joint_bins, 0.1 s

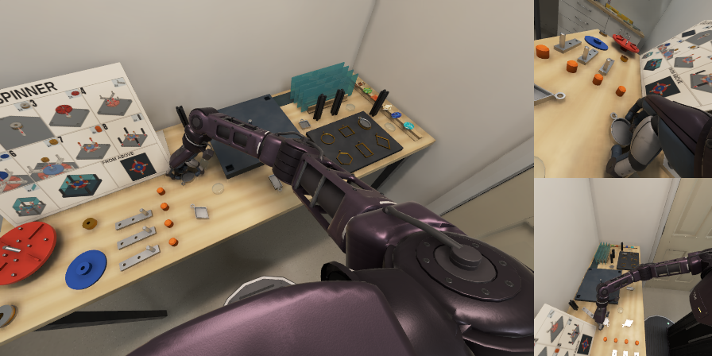R joints 58 6 -62 56 83 -69 -44, 517 93 849, -17 2 -98, 11 99 0, 28, tips 13 11 90, 13 67 92, 5 37 63, -8 34 56, -18 33 50. Torso joints 684. Base. Camera 117 -24 1391, 50 -17 -85, -33 -95 0

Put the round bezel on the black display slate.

128 128 128 128 128 128 128 85 128 130 128 128 126 128 128 128 128 128 128 128 128 128 128 128 128 128 128
